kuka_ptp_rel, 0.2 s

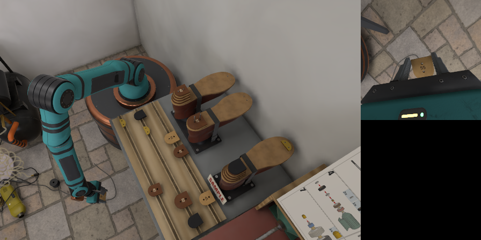R joints 57 46 119 40 27 31, 452 -488 289, 19 25 -95, 81 -59 0, 53. Camera 982 -348 1707, -40 30 -86, 61 79 0

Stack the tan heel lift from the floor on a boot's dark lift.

PTP_REL {A1 -1.46, A2 -5.54, A3 1.59, A4 -3.90, A5 3.08, A6 4.22}
GRIP(50.5)
